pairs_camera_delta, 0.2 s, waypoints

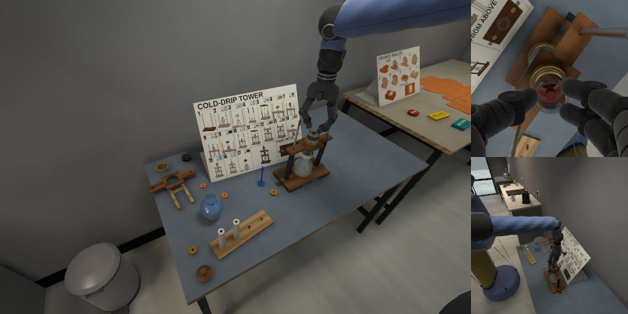R 313 -124 847, 4 77 64, 84 32 -43, 23, tips 0 -24 177, 15 21 178, -15 22 178. Base. Head -10 43. Camera 774, 0 -73 -69

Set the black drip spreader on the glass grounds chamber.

position x=+0 y=-6 z=-5 grip=-1 thumb thumb_x=+0 thumb_y=+0 thumb_z=+0 index index_x=+0 index_y=+1 index_z=+0 middle middle_x=+0 middle_y=+0 middle_z=+0 | base forward=+0 left=+0 turn_left=-0.1 | head pan=-0.2 tilt=+0.1
